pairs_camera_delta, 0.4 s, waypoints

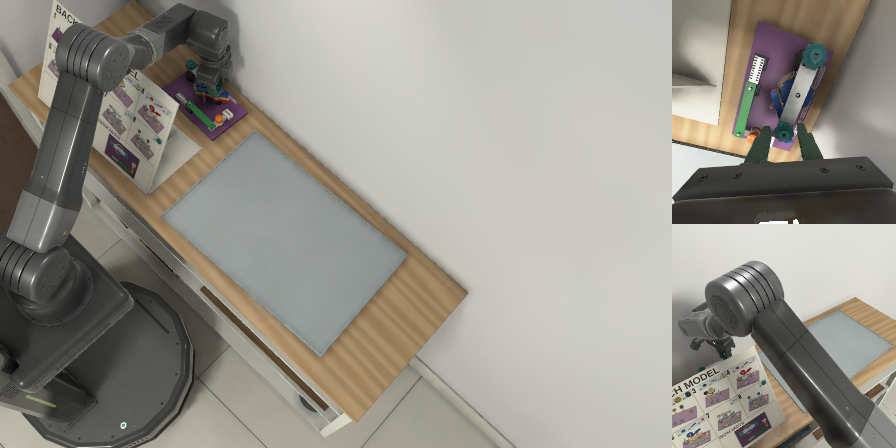R -317 -365 1669, -11 37 92, 33 -86 39, 37. Base. Camera 2376, 11 -37 -92

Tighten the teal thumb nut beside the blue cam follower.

position x=+0 y=+0 z=+0 rotation rx=+0.0 ry=+0.0 rz=+0.1 grip=-37 | base forward=+0 left=+0 turn_left=+0.0
